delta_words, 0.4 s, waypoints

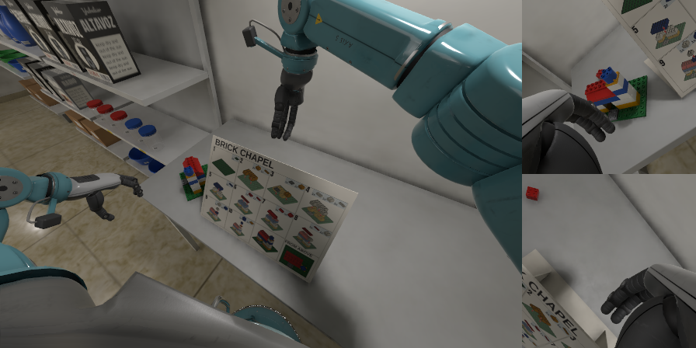R 43 247 348, -26 80 -54, 35 60 72, 51, tips 15 14 125, 22 80 126, 4 79 125. L -383 421 259, 0 100 -1, -41 -1 -91, 70, tips 15 -4 124, 24 -89 125, 7 -90 125. Base. Head 19 49. Camera 583, 0 75 66, 100 0 0

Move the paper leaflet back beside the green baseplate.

done
